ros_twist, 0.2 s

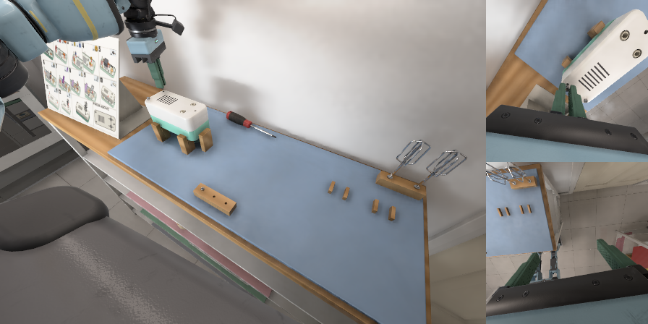R 417 -350 297, -1 0 -100, 0 -100 0, 110. L 580 488 171, 0 0 -100, -92 -39 0, 8. Base. Head 25 48. Camera 186 33 427, 61 28 -74, 42 -91 0

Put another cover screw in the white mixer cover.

right_twist: {linear: {x: 0.000, y: 0.000, z: 0.000}, angular: {x: 0.00, y: 0.00, z: 0.00}}
right_gripper: {position: 0.110}
left_twist: {linear: {x: 0.001, y: -0.003, z: -0.024}, angular: {x: 0.00, y: 0.00, z: 0.00}}
left_gripper: {position: 0.000}
cmd_vel: {linear: {x: 0.000, y: 0.000}, angular: {z: 0.00}}
head: {pan: 0.00, tilt: 0.00}
